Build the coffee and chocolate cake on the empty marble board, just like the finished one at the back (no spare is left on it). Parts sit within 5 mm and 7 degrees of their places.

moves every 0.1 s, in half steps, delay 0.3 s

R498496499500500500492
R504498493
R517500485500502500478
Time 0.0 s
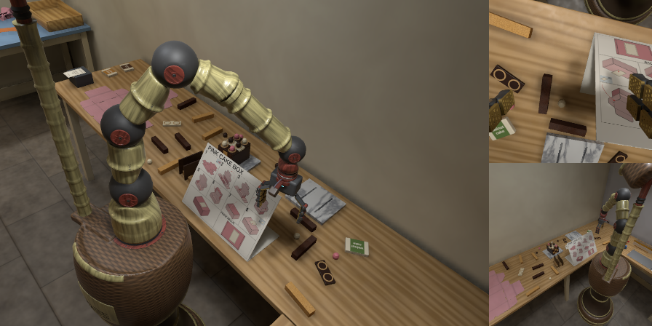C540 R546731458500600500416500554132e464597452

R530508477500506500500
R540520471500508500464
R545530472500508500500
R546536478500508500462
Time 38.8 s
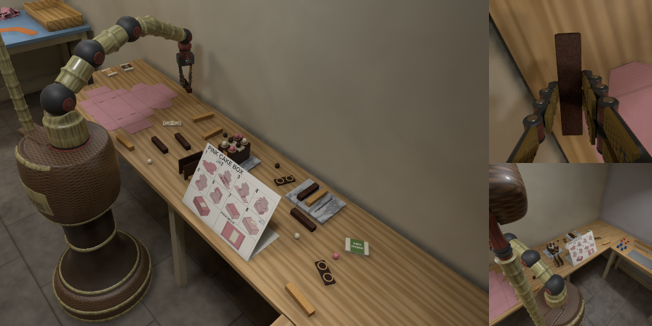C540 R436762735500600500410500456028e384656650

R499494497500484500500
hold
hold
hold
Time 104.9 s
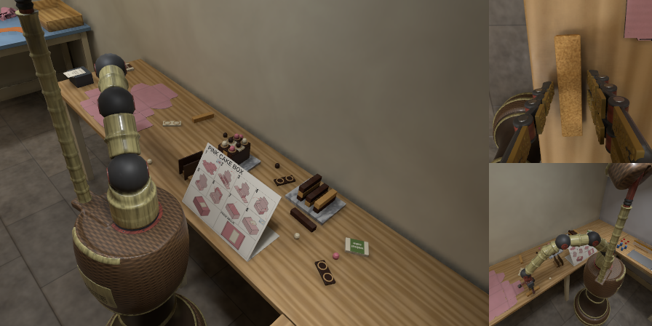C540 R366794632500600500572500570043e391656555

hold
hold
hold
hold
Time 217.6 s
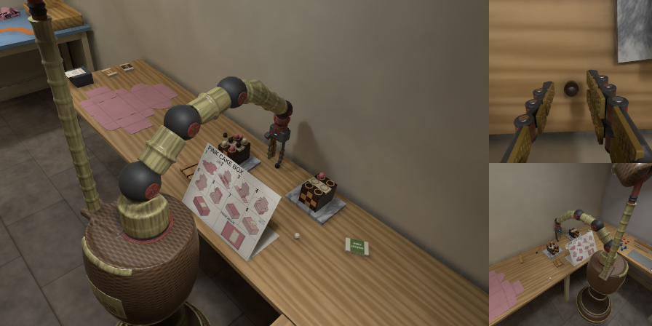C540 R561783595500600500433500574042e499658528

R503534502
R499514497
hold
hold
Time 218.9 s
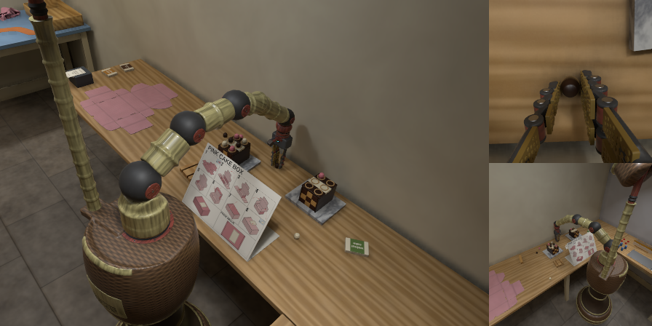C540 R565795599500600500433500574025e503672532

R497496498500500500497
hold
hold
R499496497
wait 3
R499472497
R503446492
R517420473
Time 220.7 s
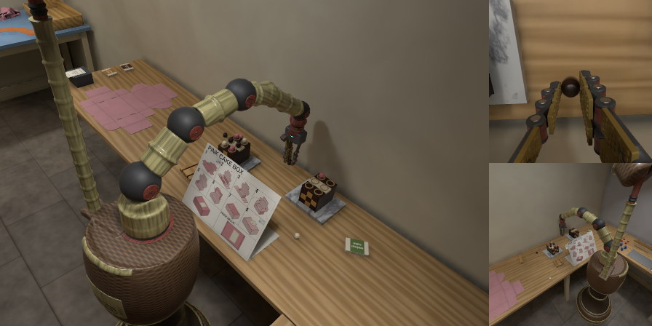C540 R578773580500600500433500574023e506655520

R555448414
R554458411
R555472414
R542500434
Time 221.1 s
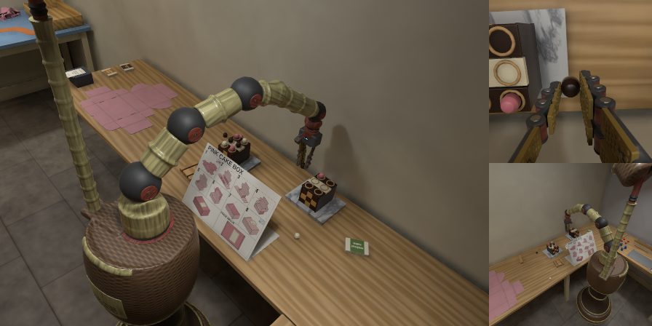C540 R590762563500600500433500574023e511647509

R525522457
R507528481
R499516494
hold
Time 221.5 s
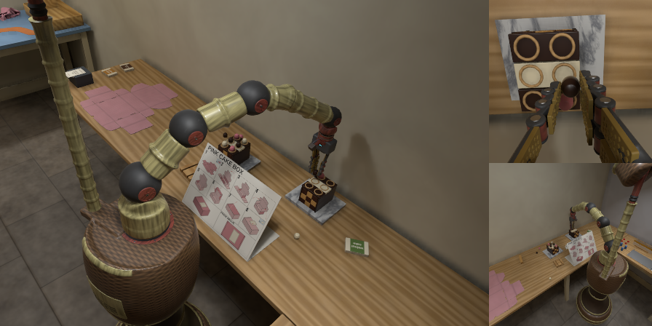C540 R600760547500600500433500574023e515645501

R496496500
hold
hold
hold
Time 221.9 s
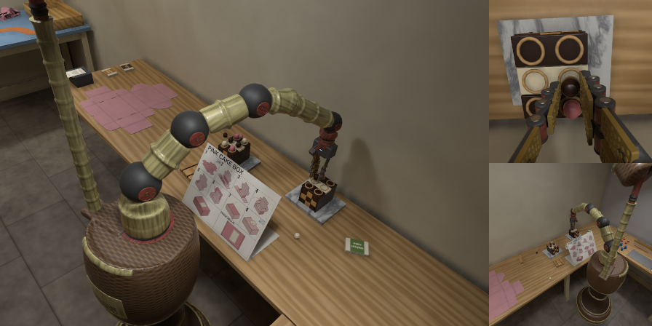C540 R601763546500600500433500574023e517648500

hold
hold
R494494501
hold
hold
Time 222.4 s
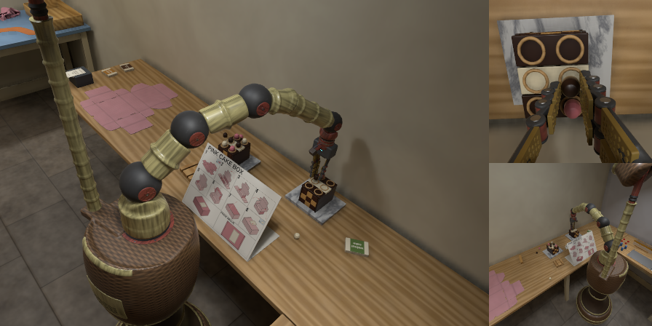C540 R601763546500600500433500574023e517648500

hold
R497508498
R496518500
R496522500
R497512501500500500508
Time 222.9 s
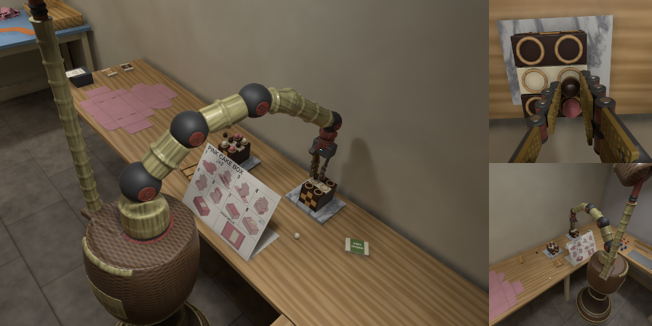C540 R600763546500600500433500574023e517648500

R497504498
hold
hold
R496496500
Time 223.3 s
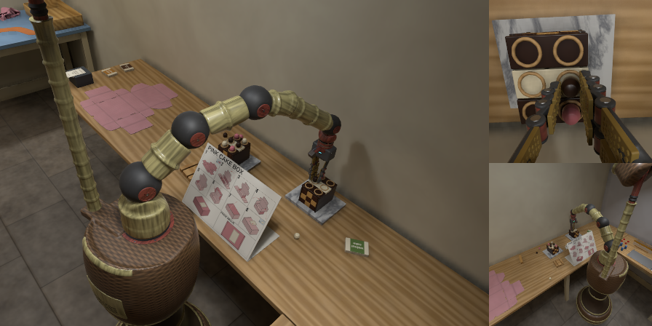C540 R600767546500600500433500574023e518650501

hold
hold
hold
R492472502
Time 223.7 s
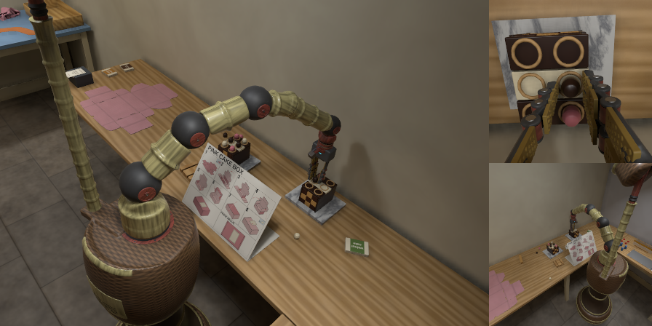C540 R600767546500600500433500574031e518650501

R484448506
R456438524
R425454540
R403472552
R397484553500500500503
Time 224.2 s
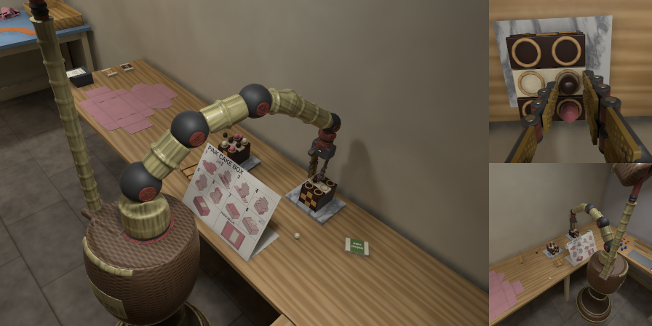C540 R600765546500600500433500574031e516647500

R396492552500500500503
R395492550
R395492547
R395492547
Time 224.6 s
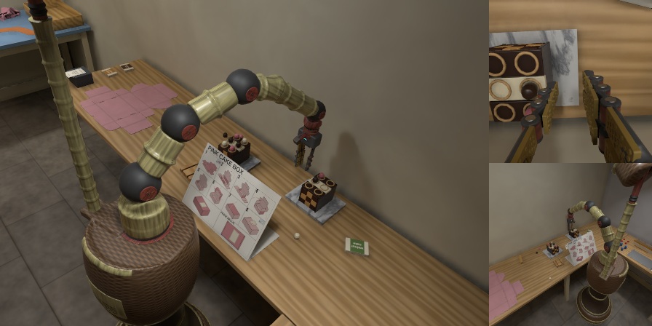C540 R582757556501600500433501574031e506637504

R392492543
R392492543
R392492540
R390492539501500503503
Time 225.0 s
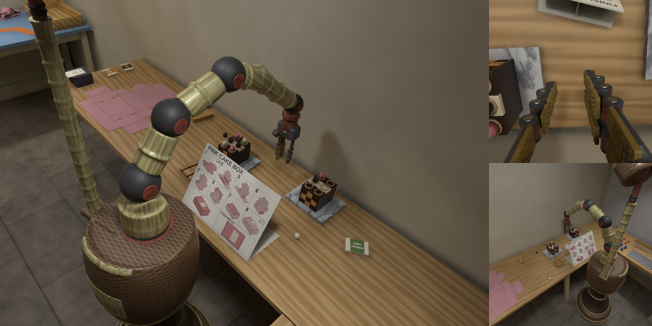C540 R562756566501600500433501574034e494630508

R389492536501500503503
R390492535
R391494530
R389494529
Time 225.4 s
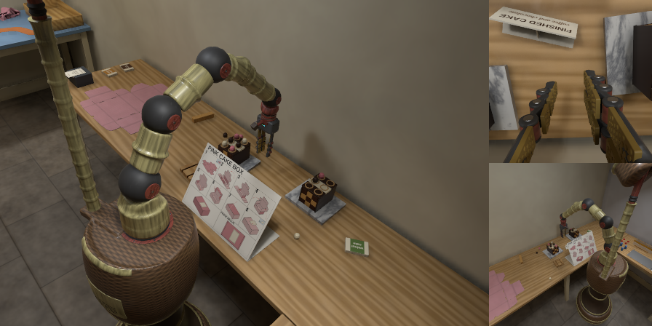C540 R540756575501600500433501574034e483624511

R389494526
R389496526
R389498522
R390500520500500500503
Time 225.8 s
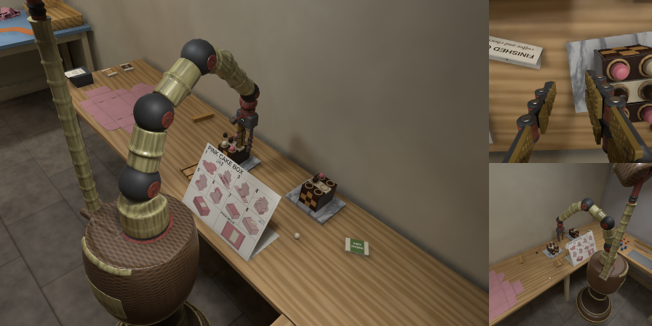C540 R520755581501600500433501574037e471620513

R391504519502500501503
R390512516
R390522513
R391528511
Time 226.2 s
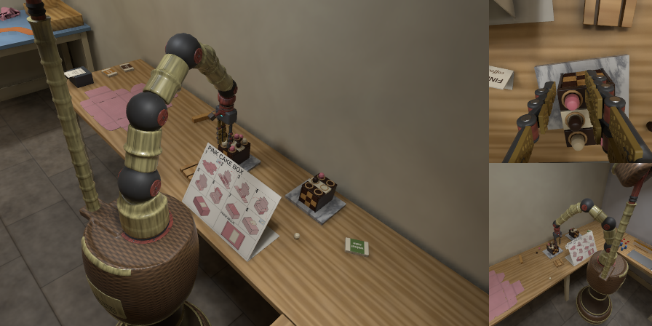C540 R495755588501600500433501574037e460617515

R392530510
R391528507
R391528504
R392530502
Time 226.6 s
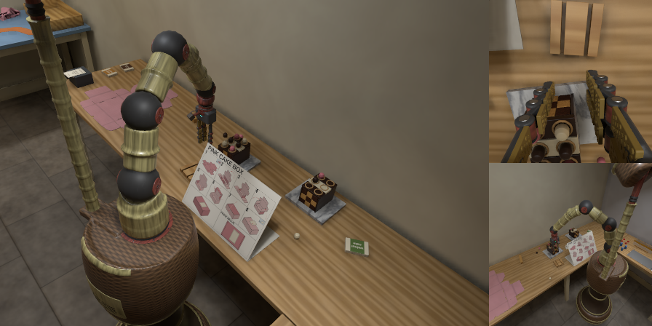C540 R472759591501600500433501574041e450618518

R393530501
R391530500
R391530497
R392530495
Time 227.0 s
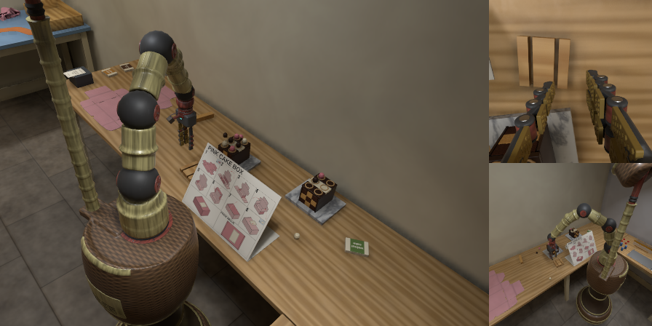C540 R450766593501600500433501574041e440620522

R392530495
R391528492
R395528490
R402526490
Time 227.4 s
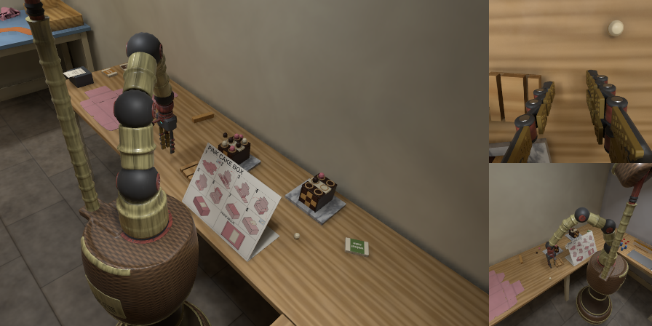C540 R428773594501600500433500574041e429623525

R421522490
R443514492
R472504496
hold
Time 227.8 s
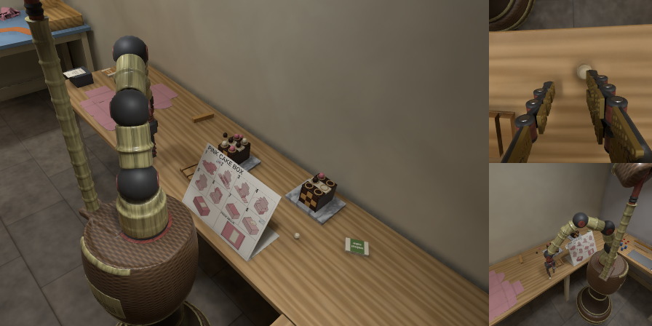C540 R406779592501600500433500574041e418628528

hold
hold
hold
hold
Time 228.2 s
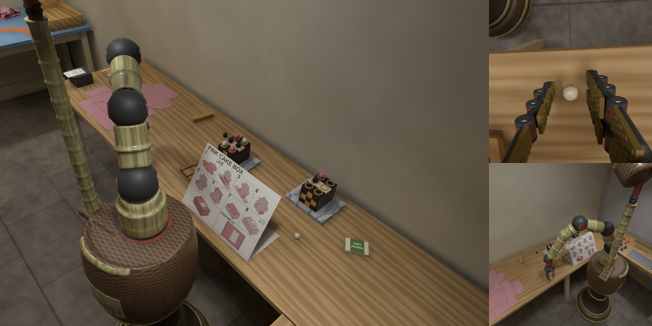C540 R398782592500600500433500574041e413629528

hold
R503496495
hold
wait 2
R514512509
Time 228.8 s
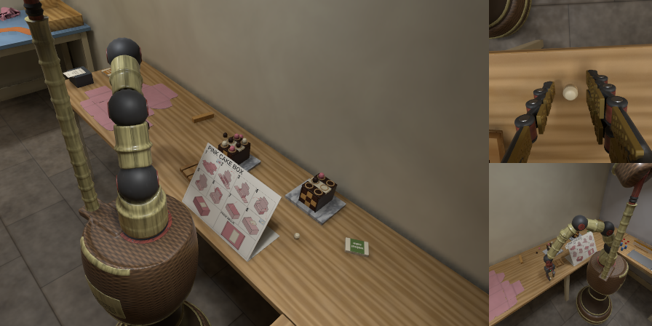C540 R398782592500600500433500574041e414629528

R525528521
R531546526
R524552522
R515548510
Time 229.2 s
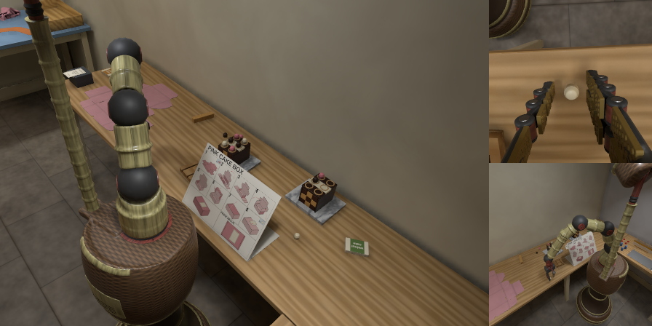C540 R399782592500600500433500574041e414630529

R504534500501498498500
R500516496
hold
hold
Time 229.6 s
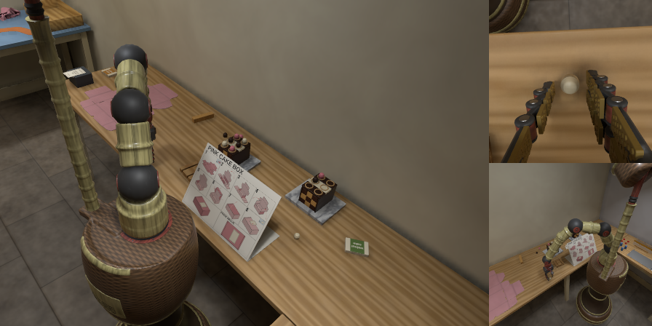C540 R404793597500600500433500574040e416638536

R501496498500500500481
hold
R499496497
hold
